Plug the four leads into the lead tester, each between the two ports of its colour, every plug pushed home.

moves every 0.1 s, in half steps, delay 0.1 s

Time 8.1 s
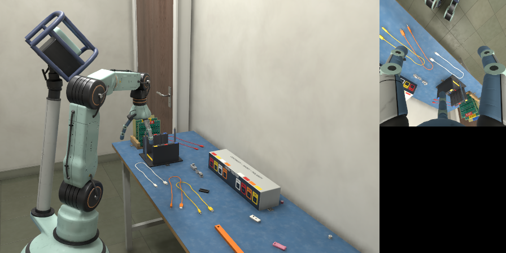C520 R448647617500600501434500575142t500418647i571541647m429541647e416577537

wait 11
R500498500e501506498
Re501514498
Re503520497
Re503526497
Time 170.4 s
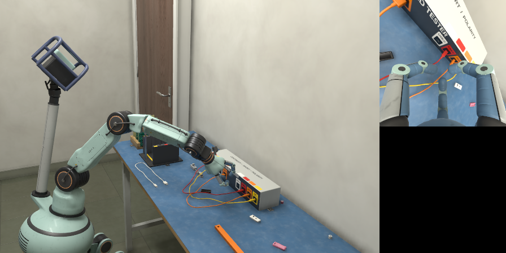C520 R545689605554582520563477426024t500480633i517510633m483510633e428631617

R428478537483530562500
R422486543487536563500
R413490553491542558500
R404492563495546551500
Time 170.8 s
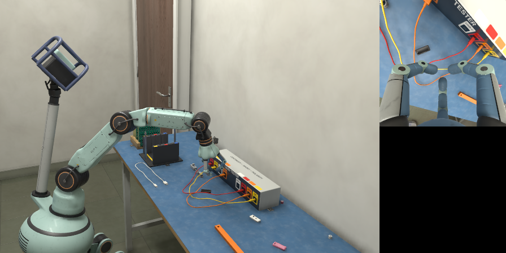C520 R526686613517599502548494412024t500480633i517510633m483510633e430633623

R393494570500550534500
R389500571501552511500
R382502573495552488500
R382506573487550473500
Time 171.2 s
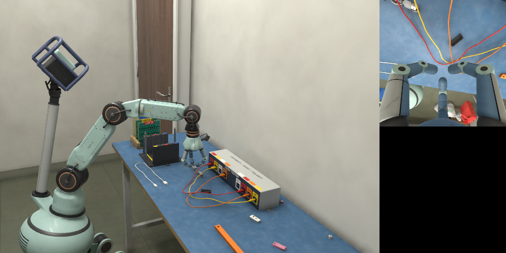C520 R502685628508600497511496401024t500480633i517510633m483510633e410620633

R392512567482544469500
R403520558478538468500
R418528550477530472500
R428536545478524477500
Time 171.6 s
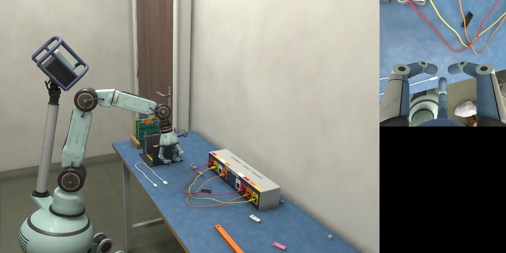C520 R481689640528593477480482404024t500480633i517510633m483510633e381611635

R443554537481520482500
R453568530484516485500
R466566521490508491500
R477554514
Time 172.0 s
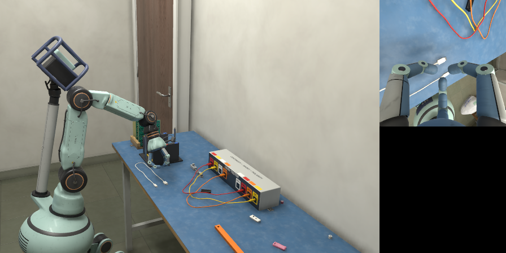C520 R470702647536585463467474409024t500480633i517510633m483510633e379610633

R488530505
R498510501
hold
hold
hold
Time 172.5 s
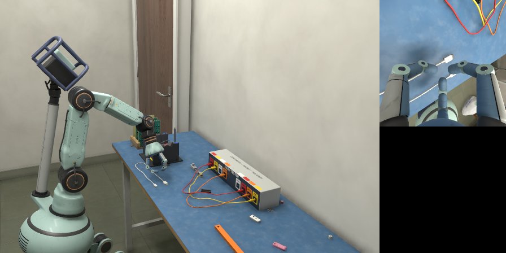C520 R469706648536586463467474409024t500480633i517510633m483510633e380610633

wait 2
R510520486500510500500
R518538474500516500500
R521540473500510500500
R517532478
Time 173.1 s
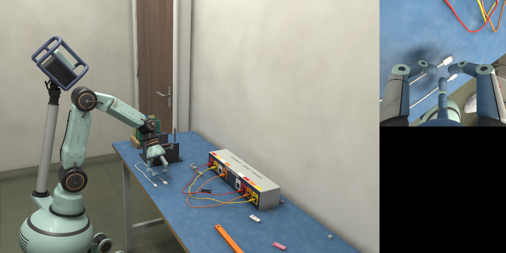C520 R471711644533586461461474412024t500480633i517510633m483510633e386612636

R510524486
R503520497
R500516500
R500512500
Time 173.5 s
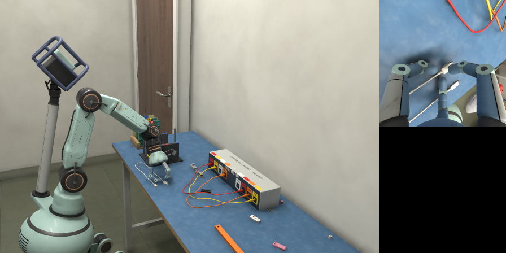C520 R473716642533586461461475412023t500481632i517510633m483510633e388613637

R500510500m499500500
hold
R499510498498500501500t500498501
hold
Rt500503502i495497500m503497501
hold
